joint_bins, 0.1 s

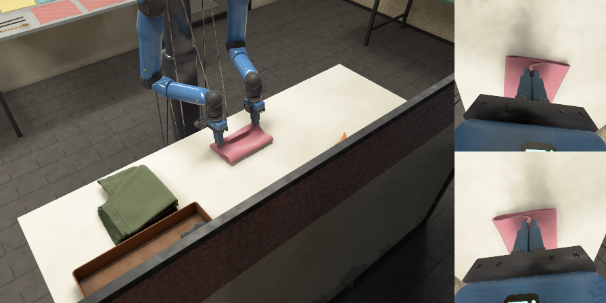R joints -22 -16 113 -3 -89 -67, 344 -118 65, 13 0 -99, -99 0 -13, 6. L joints -26 -15 112 -3 -90 -64, 343 104 64, 13 0 -99, 99 0 13, 6. Torso joints 782. Base. Camera 1376 -902 1246, -56 45 -69, 63 78 0

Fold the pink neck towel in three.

125 125 126 126 134 131 20 125 125 126 127 134 131 19 128 128 128 128
